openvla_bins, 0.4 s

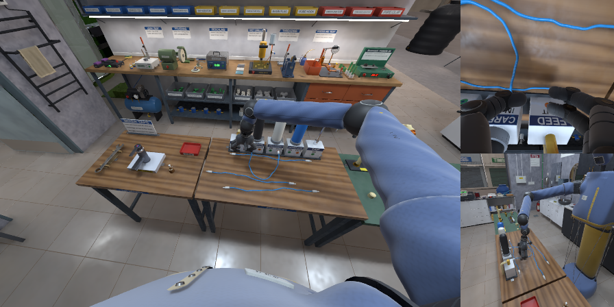R 86 -23 1040, -2 49 87, -99 -10 3, 35, tips 0 -29 159, 15 28 160, -15 28 160. Base. Camera 858, 0 -68 -74

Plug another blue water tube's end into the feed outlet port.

96 117 163 92 134 129 57 128 128 128 128 128 128 128 128 128 128 128 128
